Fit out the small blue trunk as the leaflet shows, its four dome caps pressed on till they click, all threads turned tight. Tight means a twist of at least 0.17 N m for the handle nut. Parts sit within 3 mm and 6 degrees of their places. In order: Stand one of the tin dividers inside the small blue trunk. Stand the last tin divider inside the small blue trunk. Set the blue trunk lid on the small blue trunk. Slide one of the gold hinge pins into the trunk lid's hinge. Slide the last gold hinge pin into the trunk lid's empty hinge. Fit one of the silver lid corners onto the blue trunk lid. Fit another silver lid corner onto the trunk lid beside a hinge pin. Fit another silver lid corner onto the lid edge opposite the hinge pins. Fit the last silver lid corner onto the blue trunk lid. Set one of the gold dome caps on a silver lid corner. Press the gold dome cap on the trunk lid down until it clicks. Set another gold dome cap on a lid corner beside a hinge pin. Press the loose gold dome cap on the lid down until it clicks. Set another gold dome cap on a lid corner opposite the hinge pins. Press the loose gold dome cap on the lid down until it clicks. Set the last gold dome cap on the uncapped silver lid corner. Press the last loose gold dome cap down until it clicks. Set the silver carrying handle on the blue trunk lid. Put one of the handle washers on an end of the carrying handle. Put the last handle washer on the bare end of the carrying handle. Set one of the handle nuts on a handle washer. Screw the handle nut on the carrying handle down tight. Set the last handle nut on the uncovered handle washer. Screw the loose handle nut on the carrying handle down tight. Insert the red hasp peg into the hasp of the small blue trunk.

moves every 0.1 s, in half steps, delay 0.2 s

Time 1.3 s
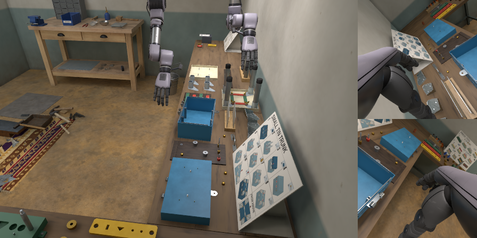C533 R480661549500600500487500401096t515488623i526605624m505606625r484606622l460602603e466553627 L583618566500600500513500599096t515512623i526395624m505394625r484394622l460398603e585585669

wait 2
R496500497498502500500
R492502497494506497500
R487504494493512495500
R481504493491516493500
R475502490485518490500
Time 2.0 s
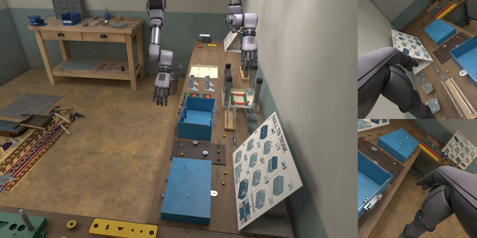C533 R479661548502600497482497402096t515488623i526605624m505606625r484606622l460602603e466555629 L582617566500600500513500599096t515512623i526395624m505394625r484394622l460398603e585585669

R470502487481520489500
R465502488480524487500e489532531
R463500492476526482500e487532532
R459494490475526480500e486534538
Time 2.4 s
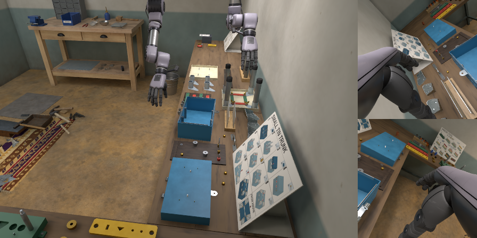C533 R473662545509598484467488407096t515488623i526605624m505606625r484606622l460602603e464560633 L583618566500600500513500599096t515512623i526395624m505394625r484394622l460398603e585585669

R456492495473524478500
R454488499470524475500
R455484503468522471500
R458478508468520469500
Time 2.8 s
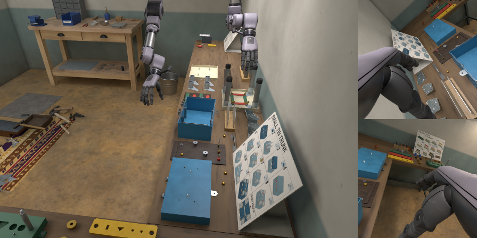C533 R464659543521590461447477419096t515488623i526605624m505606625r484606622l460602603e461568642 L583618566500600500513500599096t515512623i526395624m505394625r484394622l460398603e585585669

R454466509466512472500e482538562
R444442509459490490500e471536566
R444418507457464516500e459526564
R453414517462446535500
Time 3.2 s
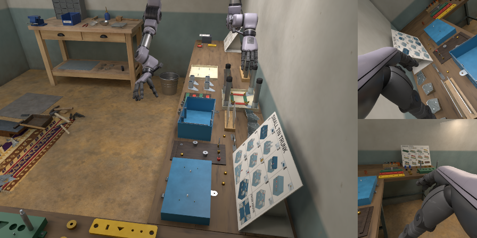C533 R454651544533572439439467428096t515488623i526605624m505606625r484606622l460602603e456575655 L583618566500600500513500599096t515512623i526395624m505394625r484394622l460398603e585585669

R464422535473436544500
R463438553485440544500
R448446563498452540500
R431448566505466533500
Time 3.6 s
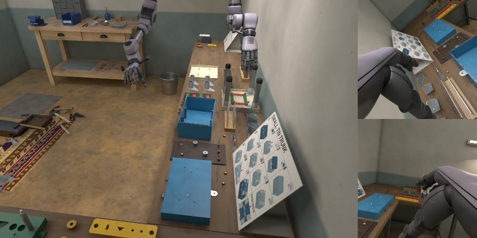C533 R445634550539570440486440421096t515488623i526605624m505606625r484606622l460602603e445578667 L583617566500600500513500599096t515512623i526395624m505394625r484394622l460398603e585585669

R431448564510476528500
R438450561512480526500
R451452555514484525500
R459454552514488525500
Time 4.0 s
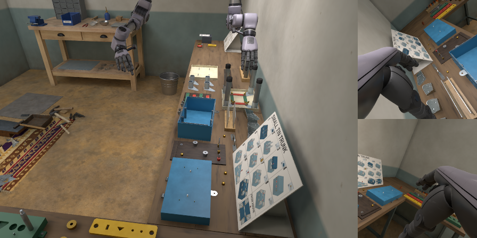C533 R431624565533582453516446417096t515488623i526605624m505606625r484606622l460602603e433577682 L583618566500600500513500599096t515512623i526395624m505394625r484394622l460398603e585585669

R466458547513490522500
R473462540511492520500
R481464531509496518500
R488470526508498513500
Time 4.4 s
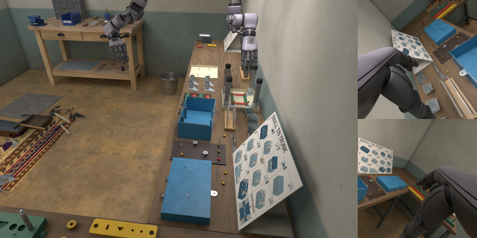C533 R422615576521591463531458415096t515488623i526605624m505606625r484606622l460602603e424573691 L582618566500600500513500599096t515512623i526395624m505394625r484394622l460398603e585585669

R491478521506498511500
R494486513505498507500
R497492506
hold
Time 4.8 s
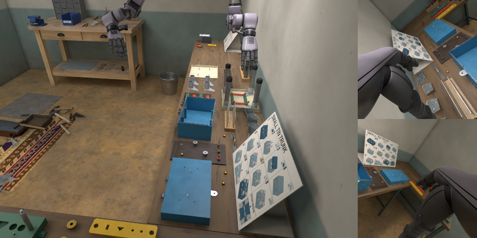C533 R420610581514594468536466413096t515488623i526605624m505606625r484606622l460602603e420571695 L583618566500600500513500599096t515512623i526395624m505394625r484394622l460398603e585585669

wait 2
R500500500
Rr501487501l501497502
Rr503461494l505476506
Rr505440468l511445493
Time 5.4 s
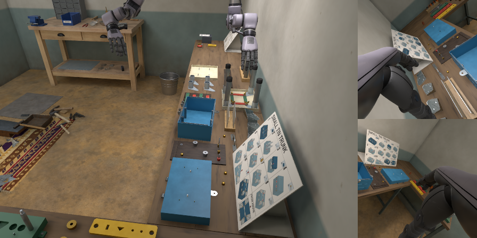C533 R420609581514594469536466413096t515488623i526605624m505606625r484603622l460601604e420571695 L583618566500600500513500599096t515512623i526395624m505394625r484394622l460398603e585585669

R500500500500500502500r503450451l512441464
Rr501476453l507464452
Rl501491466
Rr500500491l500500489
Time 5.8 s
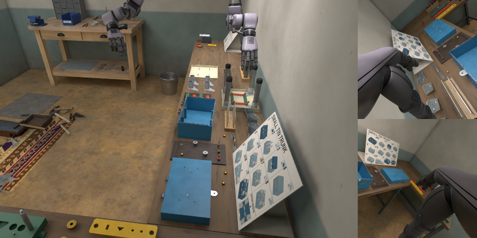C533 R420609581513594468536466413096t515488623i526605624m505606625r489540575l474536574e420571696 L583618566500600500513500599096t515512623i526395624m505394625r484394622l460398603e585585669

Rt500501500i500499500m500499500l500501496
R507514493504508501500t500504501i500496501m500496500 L502488512
R517532482510518502500t500507501i499493501m500493500 L503474531
R533552473518530501500t500509501i499491501m500490500 L510456552
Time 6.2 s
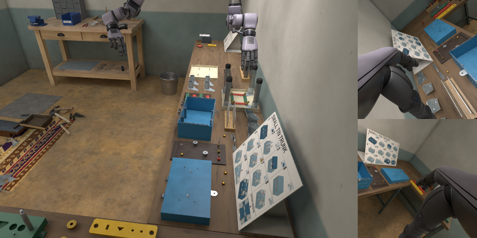C533 R420610580512594469534467412096t515489623i526604625m505605625r489540567l473537560e422572695 L582616567500600500513500599096t515512623i526395624m505394625r484394622l460398603e585585670

R538566463524540504500t500510500i499490500m500489500 L510442566
R538564465524538504500t500510500i499490500m500489500 L510446564
R533550473517530505500t500511500i499490500m500489500 L506458552
R517528484510518504500t500511500i499490500m500489500 L502476529
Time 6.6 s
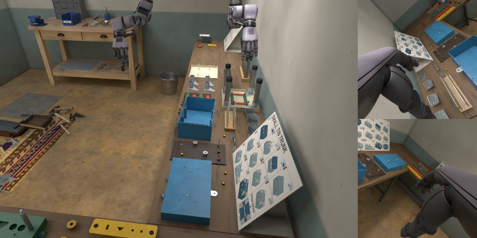C533 R427623574505598482511482402075t515502624i525591626m505592625r489540567l473537560e443581684 L585606580501600499513500599096t515512623i526395624m505394625r484394622l460398603e589586679

R509512493t500511500i499490500m500489500 L502490511
R500500498502502502500t500511500i499490500m500489500 L500498502
Rt500510500i499489500m500489500
R500500500t500510500i499489500m500489500
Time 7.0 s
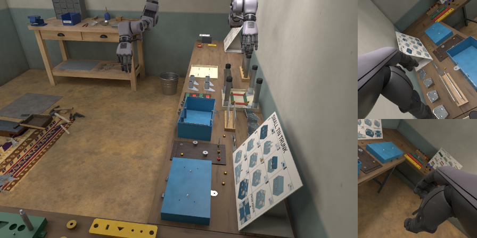C533 R429627572502599486504486401048t515515624i523578626m505578625r489540567l473537560e450583680 L585603584500600500513500599096t515512623i526395624m505394625r484394622l460398603e590586682

Rt500509500i499489500m500490500
Rt500510500i499493500m500495500
Rt500508500i499494500m500495500 B500500501
Rt500504500m500496500 B500498505
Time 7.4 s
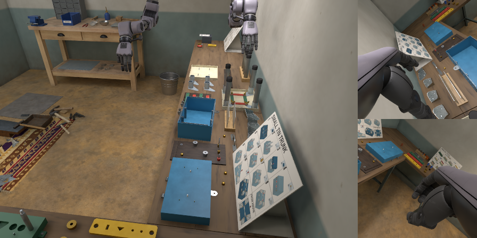C533 R429627572502599486503486401024t515527624i522565626m505565625r489540567l473537560e450583680 L585603584500600500513500599096t515512623i526395624m505394625r484394622l460398603e590586682

Rt500500499i500497499m500499499 B499494511
Rt500506498i500496498m500496498r500501498l500500499 B498491518
Rt500502500i500500499m500499500r500500499l500501500 B498488525
Ri500501501l500500501 B498485533
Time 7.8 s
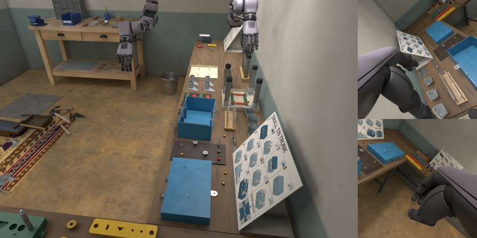C533 R431627570502599486507486401015t515531624i522560625m505562624r489540566l473538559e449583678 L586603586500600500510500600096t515512623i526395624m505394625r484394622l460398603e589586684

Ri500502501r500500501l500500501 B498481539
B498479543
B497476550
B497474556
